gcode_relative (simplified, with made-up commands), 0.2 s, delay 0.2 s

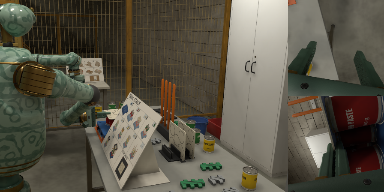R 544 -6 114, 88 -47 0, 0 0 -100, 2. L 514 268 179, 1 0 -100, -61 79 0, 66. Base. Camera -359 -1138 563, 70 67 -23, 69 -72 1

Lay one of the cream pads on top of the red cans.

T1 G91 G1 X0.0 Y0.0 Z0.0 A0.0 B0.0 C0.0 S21.8
